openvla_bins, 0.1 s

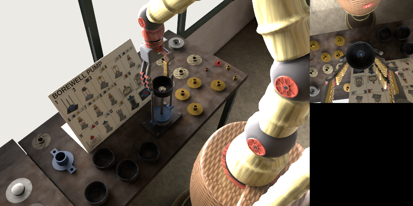R 10 -89 1065, 7 63 78, -75 55 -38, 81. Base. Camera 1060, -1 -59 -81

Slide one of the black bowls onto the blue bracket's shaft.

128 136 138 128 128 128 138 128 128 128
